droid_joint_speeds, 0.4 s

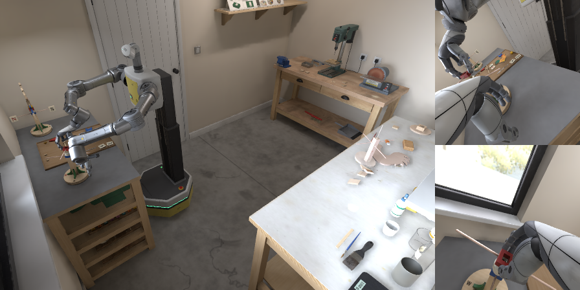R joints 91 9 -70 68 -139 86 -74, 688 192 1105, 23 20 -95, 90 -41 13, 29, tips 15 28 134, 26 73 135, 7 73 135, -11 46 60. L joints 72 71 -80 77 135 -72 -89, 628 399 1023, 0 0 -100, 15 99 0, 54, tips 13 -16 134, 26 -86 135, 7 -86 135, -11 -43 71. Torso joints 821. Base. Camera 750 1804 2081, -50 -63 -59, -78 62 0

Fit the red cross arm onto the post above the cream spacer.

[-0.01, -0.02, 0.00, -0.04, -0.01, -0.02, -0.01, 0.86, 0.000, 0.000, 0.000, 0.000, 0.000, 0.000, 0.000, 0.000, 0.000, 0.000, 0.000, 0.000, 0.00, 0.00, 0.00, 0.00, 0.00, 0.00, 0.00, 0.48, 0.000, 0.000, 0.000, 0.000, 0.000, 0.000, 0.000, 0.000, 0.000, 0.000, 0.000, 0.000, 0.000, 0.000, 0.000, 0.000]
